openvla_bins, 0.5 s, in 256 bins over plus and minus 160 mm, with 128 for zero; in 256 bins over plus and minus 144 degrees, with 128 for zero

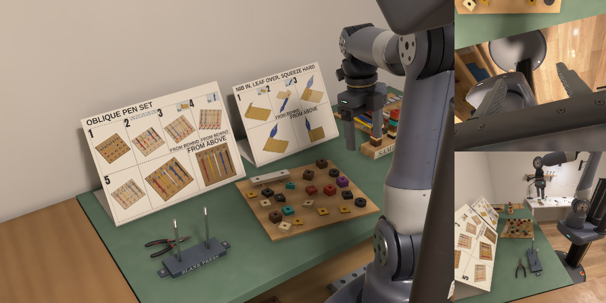R 314 -30 1157, 15 91 39, 81 -34 48, 79. Base. Camera 876, -4 -85 -52

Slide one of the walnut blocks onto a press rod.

74 174 176 122 132 126 138 128 128 128
